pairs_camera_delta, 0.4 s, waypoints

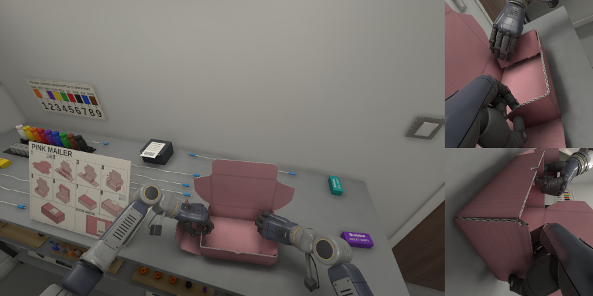R 166 273 690, 8 13 99, -99 -13 10, 25, tips 13 28 122, 21 68 124, 4 69 124, -12 69 122, -28 71 109. L -64 295 680, 23 84 49, -96 27 1, 0, tips 17 -38 105, 19 -51 109, 6 -45 63, -10 -43 56, -22 -42 50. Base. Head 7 38. Camera 1534, 0 -79 -61

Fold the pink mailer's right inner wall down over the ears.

R: position x=+3 y=+8 z=+5 rotation rx=+0.6 ry=+1.1 rz=-2.3 grip=-22 thumb thumb_x=+5 thumb_y=+20 thumb_z=-5 index index_x=+0 index_y=-11 index_z=-2 middle middle_x=+0 middle_y=-7 middle_z=+0 ring ring_x=+0 ring_y=-5 ring_z=+0 little little_x=+1 little_y=-5 little_z=+0 | L: position x=+0 y=+6 z=+3 rotation rx=-0.7 ry=-0.1 rz=+0.2 thumb thumb_x=+6 thumb_y=-20 thumb_z=-8 index index_x=+7 index_y=+23 index_z=-27 middle middle_x=+0 middle_y=+0 middle_z=+0 ring ring_x=+0 ring_y=+1 ring_z=+0 little little_x=+0 little_y=+0 little_z=+0 | base forward=+0 left=+0 turn_left=+0.0
